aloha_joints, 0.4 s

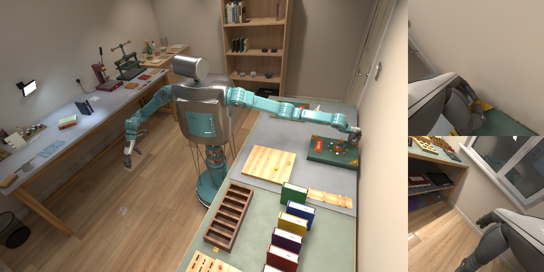R joints 25 54 -12 124 43 -86 34, 465 -326 128, 0 0 -100, 100 0 0, 96, tips 15 -12 123, 21 106 124, 4 106 125. L joints -30 54 79 42 16 -58 81, -39 909 55, 22 31 -93, 82 -57 0, 4, tips 18 -32 106, 18 -59 107, 7 -44 67. Torso joints 329. Base. Camera 1102 554 1014, -67 -38 -63, -37 92 -15
[-0.522, 0.940, 1.377, 0.738, 0.272, -1.017, 1.411, 0.04, 0.018, -0.032, 0.106, 0.018, -0.059, 0.107, 0.007, -0.044, 0.067, 0.430, 0.934, -0.213, 2.172, 0.746, -1.499, 0.594, 1.00, 0.015, -0.012, 0.123, 0.021, 0.106, 0.124, 0.004, 0.106, 0.125, 0.329, 0.000, 0.000, 0.000]

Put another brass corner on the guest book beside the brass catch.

[-0.520, 0.939, 1.374, 0.736, 0.272, -1.016, 1.412, 0.01, 0.018, -0.033, 0.105, 0.019, -0.056, 0.106, 0.007, -0.044, 0.066, 0.430, 0.934, -0.213, 2.173, 0.746, -1.500, 0.594, 1.00, 0.015, -0.012, 0.123, 0.021, 0.106, 0.124, 0.004, 0.106, 0.125, 0.329, 0.000, 0.000, 0.000]
